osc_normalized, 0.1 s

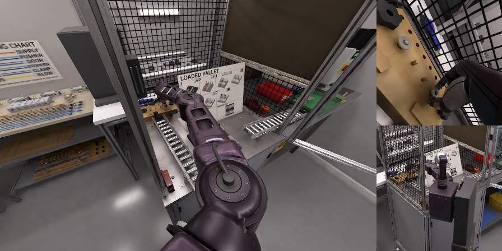R 572 -606 50, -11 -32 -94, 89 -46 5, 8, tips 13 24 104, 13 52 105, 6 37 58, -8 34 52, -18 33 47. Base. Head -60 43. Camera 92 -76 515, 36 -63 -68, -87 -50 0

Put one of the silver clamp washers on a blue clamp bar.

[0.001, 0.001, 0.006, 0.000, 0.000, 0.000, 1.00, -0.003, -0.007, 0.004, 0.000, 0.000, 0.000, 0.000, 0.000, 0.000, 0.000, 0.000, 0.000, 0.000, 0.000, 0.000, 0.000, 0.000, 0.000, 0.000, 0.000]
